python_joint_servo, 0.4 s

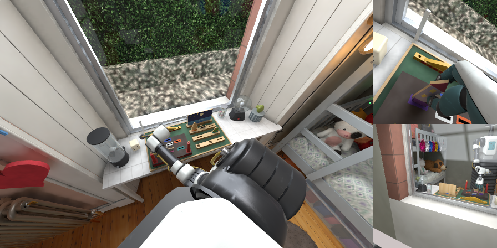R joints 11 2 82 -12 -61 37, 511 -285 820, 1 13 -99, 85 -52 -6, 1, tips 15 38 124, 24 53 126, 7 54 125, -10 43 56, -22 41 51. Torso joints 444. Base. Head -47 49. Camera 53 -73 1548, 44 -47 -76, -73 -68 0
arm.servo_j([0.194, 0.041, 1.429, -0.210, -1.064, 0.639])
arm.gripper.move(0.001)
arm.move_thumb(0.015, 0.038, 0.124)
arm.move_index(0.024, 0.053, 0.126)
arm.move_middle(0.007, 0.054, 0.125)
arm.move_ring(-0.010, 0.043, 0.056)
arm.move_little(-0.022, 0.041, 0.051)
torso.move(0.444)
base.move(0.000, 0.000, 0.000)
head.move(-0.822, 0.852)

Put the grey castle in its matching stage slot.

arm.servo_j([0.170, -0.016, 1.394, -0.382, -0.982, 0.675])
arm.gripper.move(0.000)
arm.move_thumb(0.019, 0.055, 0.117)
arm.move_index(0.021, 0.042, 0.122)
arm.move_middle(0.006, 0.046, 0.121)
arm.move_ring(-0.010, 0.042, 0.056)
arm.move_little(-0.022, 0.041, 0.050)
head.move(-0.820, 0.852)
